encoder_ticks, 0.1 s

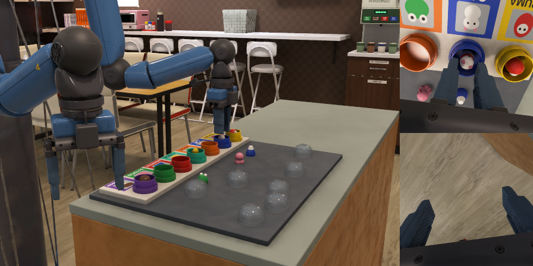R joints 5 16 99 0 -115 29, 515 -252 940, 0 0 -100, 56 83 0, 94. L joints 26 1 107 0 -108 -26, 400 373 880, 1 0 -100, 0 100 0, 24. Torso joints 737. Base. Camera 1062 -728 1226, -54 80 -27, 83 56 -1
2101,2227,3179,2049,736,2381,94,2349,2057,3271,2051,819,1751,24,737,0,0,2048

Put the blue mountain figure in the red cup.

2102,2227,3178,2049,736,2381,94,2345,2067,3259,2051,821,1755,24,737,0,0,2048
